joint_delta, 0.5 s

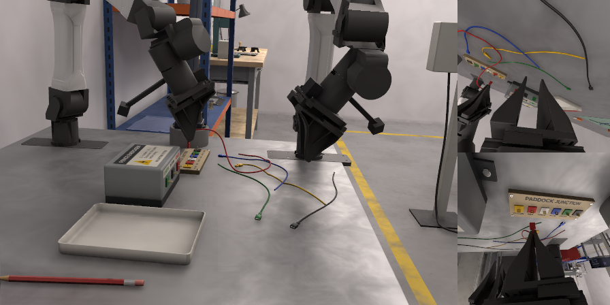R joints 62 4 113 40 70 -43, 199 23 931, -13 48 -87, -95 -31 -3, 4. L joints -6 2 115 71 55 -82, 301 264 937, -5 -57 -82, 96 21 -21, 24. Camera 1118 141 1168, -96 -3 -28, -5 100 4

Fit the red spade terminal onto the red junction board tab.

R500500500500500500496 L515492528487545318500
